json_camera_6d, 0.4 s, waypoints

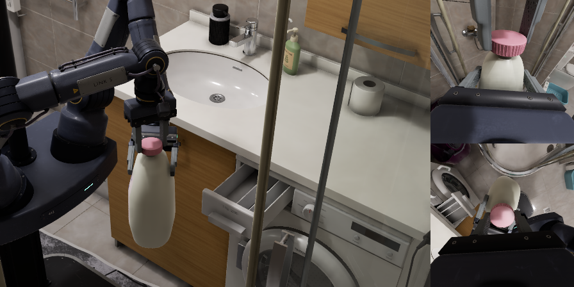R -151 0 1516, -4 82 57, -87 24 -42, 53. L -154 63 1561, -1 79 -62, -100 -4 -3, 91. Camera 1219, 5 -80 -60
{"right": {"position": [-0.151, 0.000, 1.516], "rotation": [0.483, 0.516, -0.707, -0.874, 0.243, -0.420], "gripper": 0.053}, "left": {"position": [-0.154, 0.063, 1.561], "rotation": [0.046, -0.615, -0.787, -0.999, -0.039, -0.027], "gripper": 0.091}}

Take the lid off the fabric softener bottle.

{"right": {"position": [-0.151, -0.004, 1.513], "rotation": [0.711, 0.425, -0.560, -0.701, 0.377, -0.605], "gripper": 0.043}, "left": {"position": [-0.154, 0.061, 1.560], "rotation": [0.050, -0.619, -0.784, -0.999, -0.041, -0.031], "gripper": 0.081}}
